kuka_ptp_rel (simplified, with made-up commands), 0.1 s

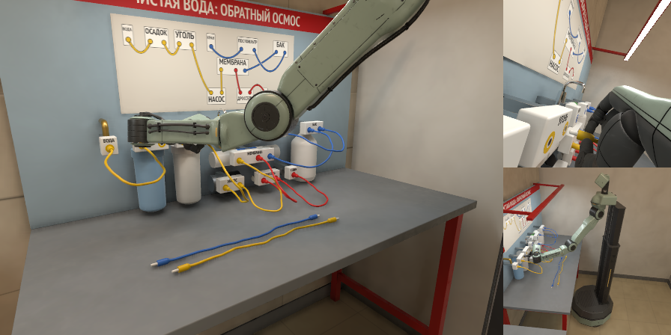R joints -21 38 51 -80 -107 116, 705 -27 237, 26 -69 -67, -26 -72 64, 2, tips 22 40 128, 24 68 130, 8 55 76, -14 52 67. Torso joints 733. Base. Camera -41 609 396, 64 -73 -24, -76 -65 -1

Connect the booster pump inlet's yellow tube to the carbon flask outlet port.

PTP_REL {A1 0.14, A2 0.09, A3 -0.08, A4 -0.01, A5 0.13, A6 -0.05}
GRIP(0.0)
